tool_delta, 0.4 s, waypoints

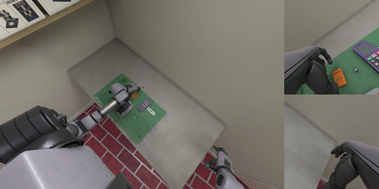R 416 758 -90, 0 100 0, 70 0 71, 96, tips 15 -12 123, 26 105 124, 5 106 125, -16 106 122, -40 102 103. L -66 843 353, 4 100 -5, -72 0 -69, 32, tips 15 -14 110, 24 -79 112, 5 -44 74, -11 -40 66, -27 -38 60. Base. Head 45 68. Camera 889, 0 92 38, 100 0 0

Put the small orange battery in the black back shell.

R500500500500500500500t500500500i500500500m500500500r500500500 L498498538500499497501t500500501i500500500m500500500r500500500l500500500 B500500500
